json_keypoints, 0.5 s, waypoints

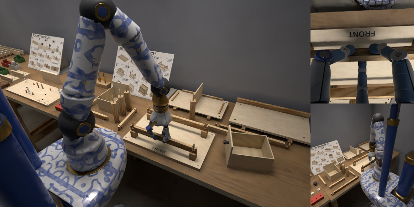R 320 -162 79, -1 1 -100, 54 84 0, 25, tips 0 -25 147, 23 11 147, -10 6 147. Base. Camera -241 -477 697, 71 42 -56, 49 -87 -5
{"arm": {"points": [321.5, -163.6, 198.8, 308.0, -181.2, 78.7, 332.2, -143.3, 78.9], "thumb": [0.0, -24.8, 146.9], "index": [22.6, 10.8, 146.9], "middle": [-10.1, 6.0, 147.0]}, "base": [0.0, 0.0, 0.000]}

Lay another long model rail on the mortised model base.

{"arm": {"points": [321.5, -163.5, 198.8, 305.4, -185.0, 78.7, 334.8, -139.2, 78.9], "thumb": [0.0, -29.7, 147.0], "index": [26.3, 12.5, 147.0], "middle": [-14.9, 9.1, 147.4]}, "base": [0.1, -0.1, 0.000]}
